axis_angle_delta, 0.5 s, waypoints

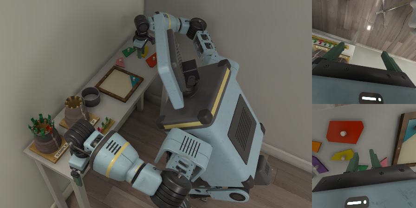R 535 -371 64, 0 0 -100, 0 100 0, 32. L 370 470 282, 0 0 -100, 0 100 0, 110. Base. Camera 5 883 1267, 20 -61 -77, -93 -37 5

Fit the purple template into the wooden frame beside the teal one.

right position: 3.4 -19.7 -0.3; rotation: -0.01 0.00 -1.00 31.0
left position: 0.0 0.0 0.0
base: 0.0 0.0 0.0
